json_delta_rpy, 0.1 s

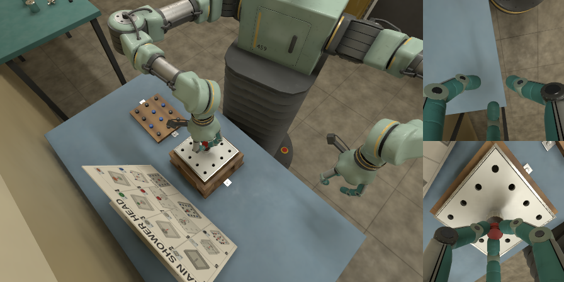R 459 -48 153, 0 0 -100, -100 0 0, 15, tips 0 -14 146, 14 9 146, -14 8 146. L 371 345 169, 0 0 -100, -100 -7 0, 39, tips 0 27 146, 24 -14 147, -24 -14 147. Base. Camera 744 160 818, -40 -26 -88, -52 85 -1

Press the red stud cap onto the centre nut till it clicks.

{"right": {"position": {"x": 0.0, "y": 0.2, "z": -2.1}, "rotation": {"roll": 0.0, "pitch": 0.0, "yaw": 4.6}, "grip": 0.00}}
